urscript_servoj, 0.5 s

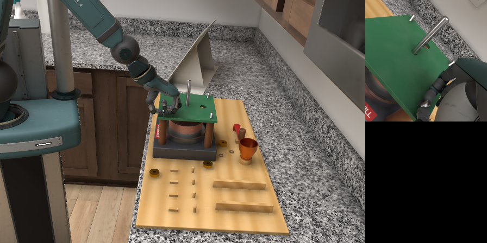R joints -81 6 133 4 0, 113 445 1067, 0 1 -100, 15 99 1, 3, tips 17 34 106, 18 59 108, 7 44 68. Torso joints 700. Base. Camera 980 180 1556, -82 31 -49, 31 95 8
servoj([-1.4184, 0.1033, 2.3202, 0.0668, -0.0024])
rq_move(248)
set_thumb([0.017, 0.034, 0.106])
set_index([0.018, 0.059, 0.108])
set_middle([0.007, 0.044, 0.068])
set_torso([0.700])
set_base([0.000, 0.000, 0.0000])

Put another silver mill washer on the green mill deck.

rq_move(240)
set_thumb([0.017, 0.031, 0.107])
set_index([0.018, 0.062, 0.108])
set_base([0.000, 0.000, -0.0001])
